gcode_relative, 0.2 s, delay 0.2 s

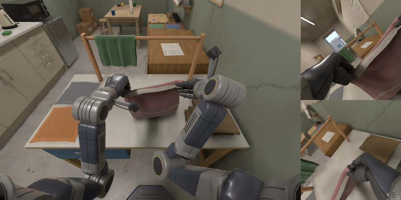R 501 -126 1152, 58 64 -50, 49 -77 -41, 0, tips 15 42 124, 22 53 126, 3 49 126, -12 47 122, -28 49 109. L 498 104 1124, 52 -9 -85, -84 14 -53, 0, tips 14 -37 124, 22 -50 126, 3 -51 126, -12 -47 121, -28 -49 109. Base. Head 0 48. Camera 112 0 1487, 67 0 -74, 0 -100 0

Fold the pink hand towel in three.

T1 G91 G1 X-0.8 Y-0.9 Z19.4
T2 G91 G1 X-0.8 Y0.1 Z19.6 A0.0 B0.0 C0.0 S0.3
